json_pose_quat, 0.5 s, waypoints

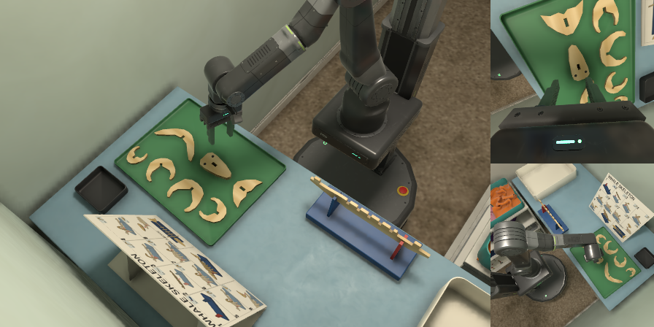R 481 -235 131, 19 1 -98, 95 -26 18, 52. Base. Camera 951 363 1185, -36 -39 -85, -65 75 -7
{"arm": {"position": [0.481, -0.235, 0.131], "rotation": [0.056, 0.789, 0.606, 0.078], "gripper": 0.052}, "base": [0.000, 0.000, 0.000]}

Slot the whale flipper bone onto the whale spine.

{"arm": {"position": [0.517, -0.348, 0.092], "rotation": [0.079, 0.860, 0.485, -0.137]}}
